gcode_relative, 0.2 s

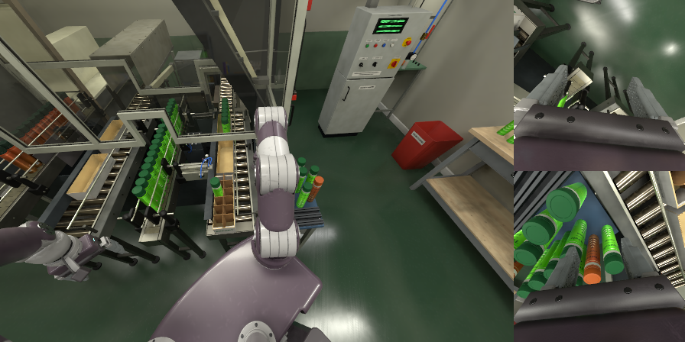R 387 -495 301, 4 -7 -100, 91 42 1, 66. L 412 213 441, 0 0 -100, 0 100 0, 94. Base. Head -45 52. Camera -4 -55 1039, 43 -43 -79, -71 -71 0

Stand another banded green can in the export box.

T1 G91 G1 X-21.6 Y-37.1 Z-9.9 A0.6 B-0.2 C-1.7 S65.7
